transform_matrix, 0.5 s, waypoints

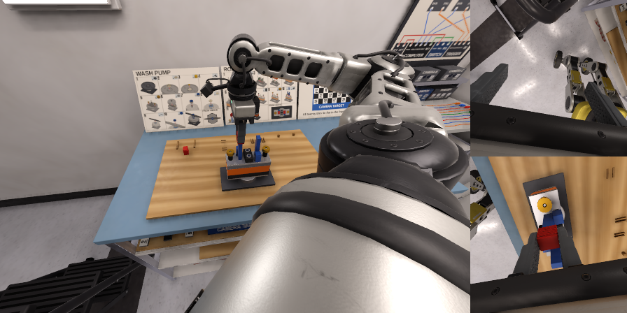R 319 -365 219, 0 0 -100, 73 -68 0, 27. L 288 365 388, 0 0 -100, 0 -100 0, 110. Base. Head -51 45. Camera 91 -63 504, 45 -55 -70, -77 -63 0
right matrix: 0.680 0.733 0.003 0.319 0.733 -0.680 0.000 -0.365 0.002 0.003 -1.000 0.219; gripper: 0.027
left matrix: 1.000 0.001 0.001 0.288 0.001 -1.000 -0.001 0.365 0.001 0.001 -1.000 0.388; gripper: 0.110
base: 0.000 0.000 0.000
head: -0.885 0.781

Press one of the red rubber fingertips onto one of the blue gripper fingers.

right matrix: 0.680 0.733 0.001 0.319 0.733 -0.680 0.000 -0.366 0.001 0.001 -1.000 0.195; gripper: 0.016
left matrix: 1.000 0.001 0.001 0.288 0.001 -1.000 0.000 0.365 0.001 0.000 -1.000 0.388
